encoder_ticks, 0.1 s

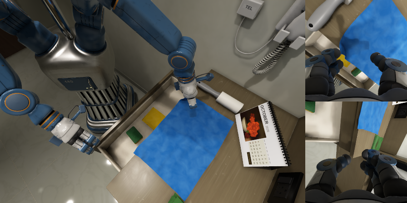R joints -39 58 -16 85 73 18 -95, 573 208 950, 40 61 -68, 37 57 73, 20, tips 0 -22 116, 15 21 117, -15 20 117. L joints -2 41 -66 93 30 35 116, 402 580 927, 11 28 -95, 99 4 13, 60, tips 0 42 116, 15 -41 117, -15 -41 117. Torso joints 142. Camera 682 422 1420, -48 1 -88, 6 100 -2
1609,2703,1864,3019,2882,2253,965,20,0,-22,116,15,21,117,-15,20,117,2026,2511,1301,3110,2394,2449,3370,60,0,42,116,15,-41,117,-15,-41,117,142

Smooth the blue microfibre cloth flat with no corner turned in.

1609,2703,1864,3019,2881,2253,965,20,0,-23,116,15,21,117,-15,20,117,2055,2583,1316,2997,2363,2527,3368,59,0,42,116,15,-41,117,-15,-40,117,142
